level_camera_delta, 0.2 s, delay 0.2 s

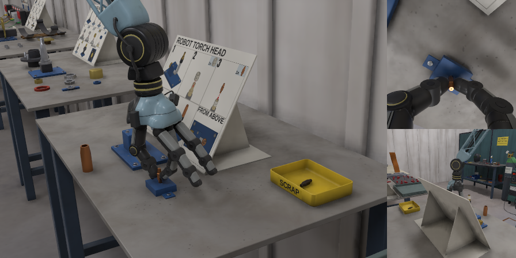R -99 440 970, 4 100 -3, 84 -5 -54, 4, tips 0 -15 174, 30 117 163, 0 12 177, -30 116 164. Camera 486, -2 34 94, 100 5 0

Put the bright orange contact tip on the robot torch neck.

R495418518498438504496t500527486i500487509m500456471r500487508
